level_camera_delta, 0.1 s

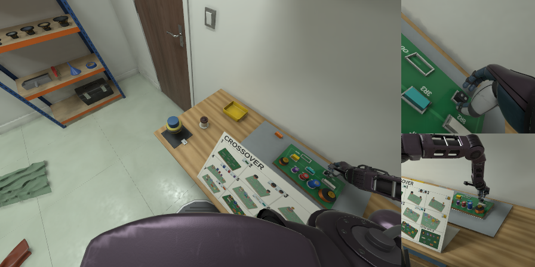R 610 633 185, 0 100 0, 73 0 69, 31, tips 13 18 104, 20 60 105, 5 64 105, -9 35 53, -18 33 48. Base. Camera 694, 0 84 54, 100 0 0

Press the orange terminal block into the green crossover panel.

R487478520500501500498t499500500i500500500m501497501r500499501l500500501 B500500500
